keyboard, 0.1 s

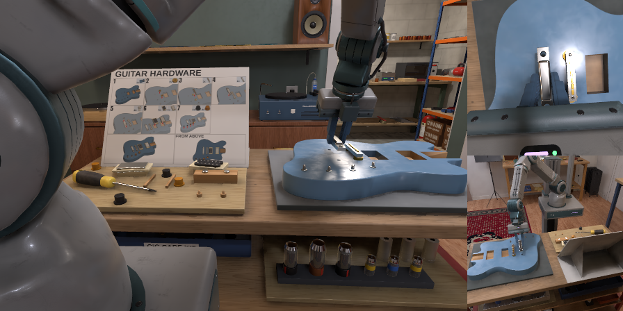R 243 173 646, 2 92 39, 100 0 -7, 18. Camera 1134, -1 31 95, 100 2 0

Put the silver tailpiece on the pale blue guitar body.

> f5 w1 x5
